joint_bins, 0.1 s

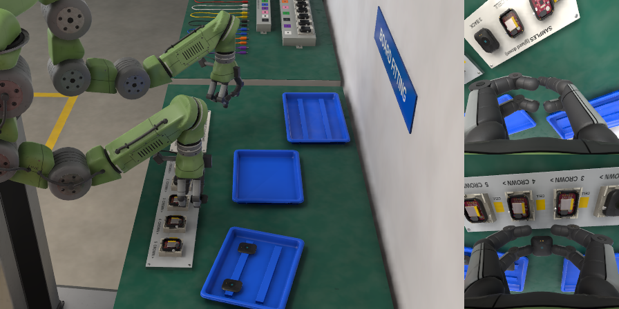R joints -25 -17 65 70 110 159 42, 433 -36 870, 1 0 -100, -5 100 0, 26, tips 18 -21 131, 18 21 131, -18 23 131, -18 -23 132. L joints 29 -5 67 56 110 159 -33, 463 413 900, 0 0 -100, 41 91 0, 0, tips 0 0 147, 18 -11 108, -18 -11 108, -18 12 108. Torso joints 677. Base. Camera 687 -1335 1883, -10 83 -55, 99 11 0

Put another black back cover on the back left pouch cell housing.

120 125 128 131 125 130 133 52 128 128 128 128 128 128 128 128 128 128 128 128 128 128 128 128 128 128 128 0 128 128 128 128 128 128 128 128 128 128 128 128 128 128 128 128
